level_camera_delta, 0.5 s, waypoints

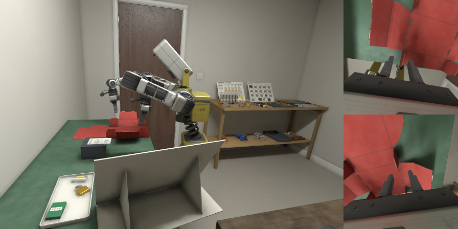R -403 391 1373, 15 99 -3, -20 6 98, 39. L -174 391 1157, -16 99 2, -20 -5 98, 38. Base. Camera 517, 2 28 96, 100 -6 0

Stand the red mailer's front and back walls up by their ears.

R480520480508499498500 L515520520493499503500 B500500500
